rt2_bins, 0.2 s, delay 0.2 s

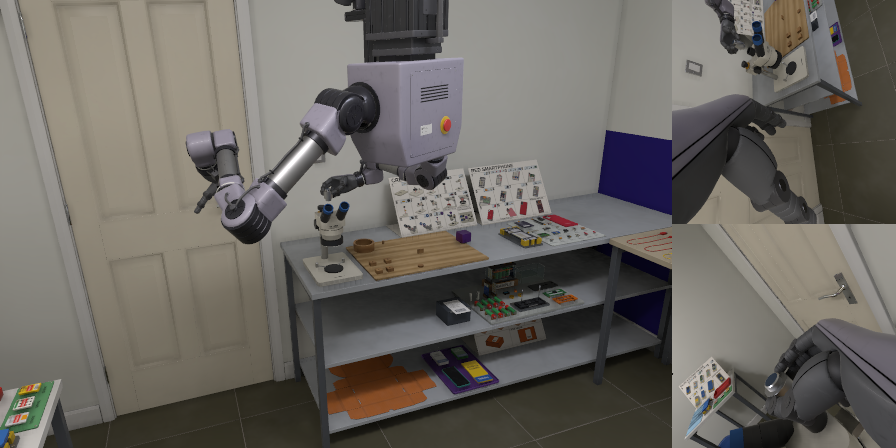R 536 -204 1124, -22 94 -27, 97 23 0, 28, tips 15 23 125, 22 66 126, 5 66 125, -12 43 56, -28 41 51. L 450 359 1212, 34 25 -90, -12 97 23, 96, tips 15 12 123, 26 -106 124, 5 -106 125, -16 -106 122, -40 -102 103. Base. Camera -817 1097 1639, 67 -66 -33, -71 -70 -5

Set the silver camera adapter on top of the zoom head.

0 128 128 123 128 128 128 220 128 128 128 128 128 128 128 128 128 128 128 128 128 128 128 128 128 128 128 128 128 1 128 128 128 128 128 128 128 128 128 128 128 128 128 128 128 128 128 128
